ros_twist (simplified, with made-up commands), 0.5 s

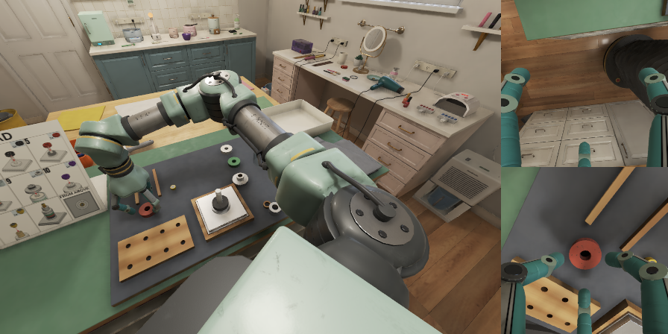R 530 -115 63, -1 0 -100, -27 -96 0, 60, tips 0 -38 147, 33 19 147, -33 19 147. L 367 357 260, 0 0 -100, 0 -100 0, 142, tips 0 82 147, 71 -41 147, -71 -41 147. Base. Head -51 45. Camera 78 -61 553, 44 -55 -71, -77 -63 0

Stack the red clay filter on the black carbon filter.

right_twist: {linear: {x: 0.002, y: 0.000, z: -0.001}, angular: {x: 0.00, y: 0.00, z: 0.00}}
right_gripper: {position: 0.060}
right_thumb: {thumb_x: 0.000, thumb_y: 0.000, thumb_z: 0.000}
right_index: {index_x: 0.000, index_y: 0.000, index_z: 0.000}
right_middle: {middle_x: 0.000, middle_y: 0.000, middle_z: 0.000}
left_twist: {linear: {x: 0.000, y: 0.000, z: 0.000}, angular: {x: 0.00, y: 0.00, z: 0.00}}
left_gripper: {position: 0.142}
left_thumb: {thumb_x: 0.000, thumb_y: 0.000, thumb_z: 0.000}
left_index: {index_x: 0.000, index_y: 0.000, index_z: 0.000}
left_middle: {middle_x: 0.000, middle_y: 0.000, middle_z: 0.000}
cmd_vel: {linear: {x: 0.000, y: 0.000}, angular: {z: 0.000}}
head: {pan: 0.00, tilt: 0.00}
